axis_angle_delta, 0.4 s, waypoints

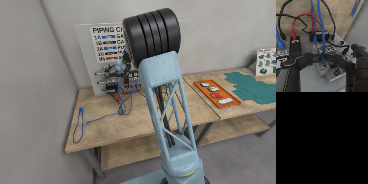R 838 116 247, 42 36 -83, -3 92 39, 5, tips 0 -12 158, 30 94 176, 0 17 161, -30 95 176. Base. Head -16 40. Camera 21 180 749, 74 -21 -64, -28 -96 0

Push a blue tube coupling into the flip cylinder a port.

position: 0.3 -0.1 -0.1; rotation: -0.53 0.84 -0.13 0.4; gripper: 0.0; thumb: 0.0 0.2 -0.1; index: 0.0 0.0 0.0; middle: 0.0 -0.4 -0.1; ring: 0.0 0.0 0.0
